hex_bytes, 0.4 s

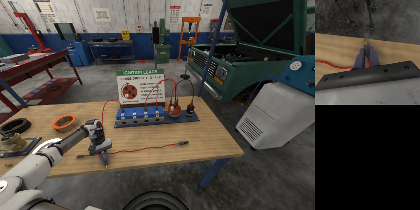R -303 636 281, 22 86 -46, -90 0 -43, 15. Base. Camera 653, 0 62 79, 100 0 0

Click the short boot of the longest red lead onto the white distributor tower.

9046B568F8106E3848FF6800800800
